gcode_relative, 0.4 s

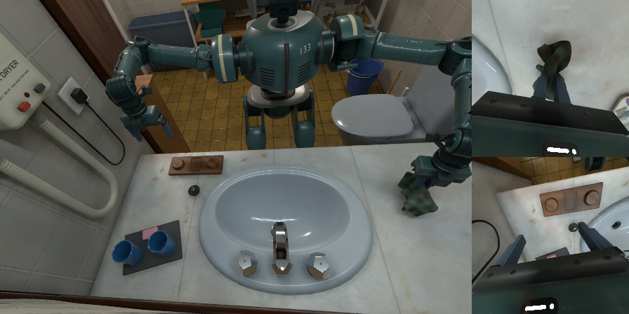R 309 -480 231, 1 0 -100, 0 100 0, 105. L 508 368 98, 1 0 -100, 27 96 0, 14. Base. Camera 821 -111 787, -57 -11 -81, 1 99 -15

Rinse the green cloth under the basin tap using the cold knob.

T1 G91 G1 X55.8 Y45.2 Z-19.2 A-0.4 B-5.8 C-2.3 S88.0
T2 G91 G1 X-1.6 Y-46.3 Z0.7 A-2.7 B-6.6 C-1.2 S7.1
